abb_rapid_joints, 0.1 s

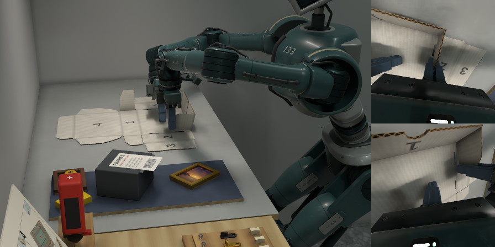R joints 81 37 -81 91 -75 71 -138, 492 -68 816, -5 51 -86, -12 85 51, 0. L joints 105 14 -107 88 106 -78 76, 463 19 829, -1 0 -100, -12 99 0, 3. Torso joints 244. Base. Camera 484 1681 1505, -4 -93 -38, -100 4 -1
T_ROB_R: MoveAbsJ [80.8,37.2,-81.4,90.5,-75.4,70.9,-138.4], vmax, fine, tool0;
T_ROB_R: g_MoveTo 0.0;
T_ROB_L: MoveAbsJ [105.3,14.4,-107.1,87.8,106.5,-78.0,76.3], vmax, fine, tool0;
T_ROB_L: g_MoveTo 3.0;
Set_torso [244.0];
Set_base [0.0,0.0,0.0];

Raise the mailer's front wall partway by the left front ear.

T_ROB_R: MoveAbsJ [80.3,36.8,-82.0,90.1,-75.7,71.0,-138.7], vmax, fine, tool0;
T_ROB_L: MoveAbsJ [104.9,14.2,-107.5,87.6,105.8,-77.4,76.4], vmax, fine, tool0;
T_ROB_L: g_MoveTo 18.0;
Set_torso [243.1];
Set_base [-0.1,0.0,0.0];
